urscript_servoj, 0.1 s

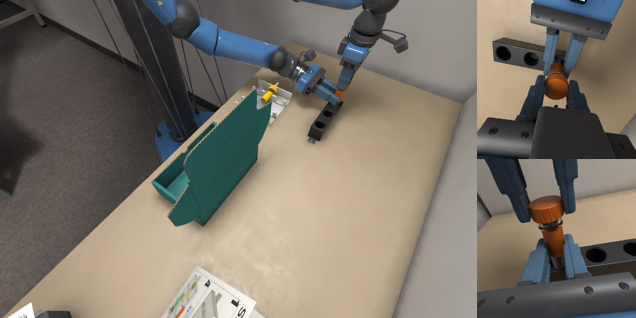R joints -41 21 47 -96 -41 -71, 636 74 77, 98 -2 -21, -2 -100 0, 24. L joints -14 40 60 0 -100 -165, 641 74 139, -1 -1 -100, -1 100 -1, 34. Torso joints 735. Base. Camera 731 -566 617, -33 43 -84, 82 58 -3
servoj([-0.7162, 0.3703, 0.8260, -1.6790, -0.7214, -1.2419]) # right
rq_move(191) # right
servoj([-0.2440, 0.6957, 1.0489, 0.0079, -1.7489, -2.8866]) # left
rq_move(164) # left
set_torso([0.735])
set_base([0.000, 0.000, 0.0000])

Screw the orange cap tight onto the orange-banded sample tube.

servoj([-0.7170, 0.3686, 0.8285, -1.6805, -0.7231, -1.2463]) # right
rq_move(227) # right
servoj([-0.2468, 0.6947, 1.0474, 0.0012, -1.7449, -2.8839]) # left
rq_move(123) # left
set_base([0.000, 0.000, 0.0002])
